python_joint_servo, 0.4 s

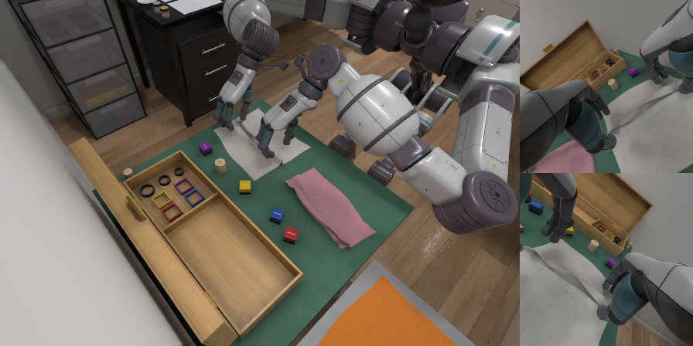R joints 131 67 -85 130 61 -77 62, 687 -242 36, 1 -2 -100, 100 5 1, 39, tips 21 28 154, 30 88 155, 6 88 155. L joints 120 26 -69 121 52 -102 74, 686 -59 66, 1 2 -100, -99 13 -1, 46, tips 21 -25 153, 30 -91 155, 6 -91 154. Torso joints 209. Base. Camera 1132 333 675, -43 -45 -78, -74 68 2
right.servo_j([2.284, 1.172, -1.484, 2.261, 1.059, -1.335, 1.079])
right.gripper.move(0.039)
right.move_thumb(0.021, 0.028, 0.154)
right.move_index(0.030, 0.088, 0.155)
right.move_middle(0.006, 0.088, 0.155)
left.servo_j([2.088, 0.461, -1.212, 2.108, 0.901, -1.786, 1.295])
left.gripper.move(0.046)
left.move_thumb(0.021, -0.025, 0.153)
left.move_index(0.030, -0.091, 0.155)
left.move_middle(0.006, -0.091, 0.154)
torso.move(0.209)
base.move(0.000, 0.000, 0.000)

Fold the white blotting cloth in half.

right.servo_j([2.256, 1.174, -1.492, 2.264, 1.025, -1.318, 1.091])
left.servo_j([2.079, 0.463, -1.217, 2.114, 0.891, -1.783, 1.299])
left.move_middle(0.006, -0.091, 0.155)
